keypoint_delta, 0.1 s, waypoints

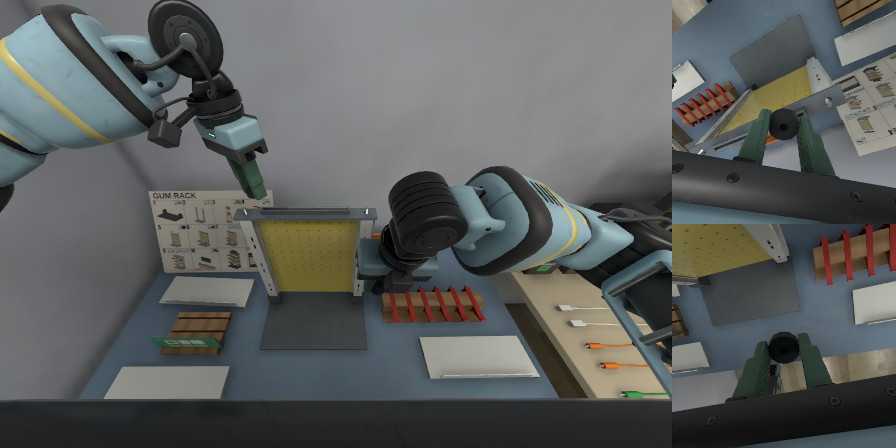R 79 369 224, -9 98 16, 100 9 3, 31. L -150 232 338, 11 99 0, -75 8 65, 29. Base. Head 0 43. Camera 708, 0 69 73, 100 0 0

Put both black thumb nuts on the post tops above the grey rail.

R495486505530503498469497500 L490508516510497480468503520 B500501500 E499501
